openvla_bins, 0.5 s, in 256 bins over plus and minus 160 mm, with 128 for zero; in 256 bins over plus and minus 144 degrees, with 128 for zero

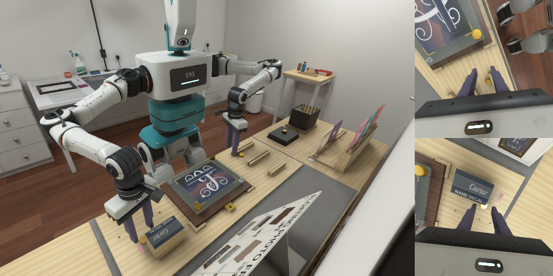R -192 273 599, -2 84 54, -57 43 -70, 46. L 113 48 950, -3 85 53, -43 -49 76, 41. Base. Camera 626, 3 -84 -53

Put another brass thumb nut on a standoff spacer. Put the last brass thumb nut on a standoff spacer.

128 128 128 128 127 128 91 158 125 144 129 84 101 88 128 128 128
